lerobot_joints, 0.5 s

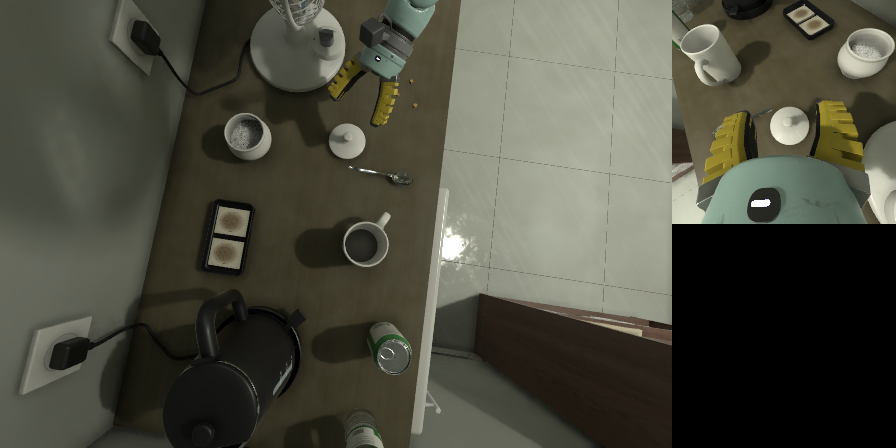R joints -77 -11 -19 20 42 5 107, 220 240 115, 35 73 -59, 90 -43 1, 61. Torso joints 936. Camera 219 500 589, 1 -10 -99, -99 -15 0
{"j1.pos": -76.9, "j2.pos": -10.9, "j3.pos": -19.2, "j4.pos": 20.3, "j5.pos": 42.5, "j6.pos": 5.3, "j7.pos": 106.6, "grip.pos": 70, "t1.pos": 935.6}

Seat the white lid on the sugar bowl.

{"j1.pos": -76.5, "j2.pos": -11.2, "j3.pos": -19.6, "j4.pos": 20.7, "j5.pos": 41.7, "j6.pos": 5.0, "j7.pos": 106.0, "grip.pos": 69, "t1.pos": 894.3}
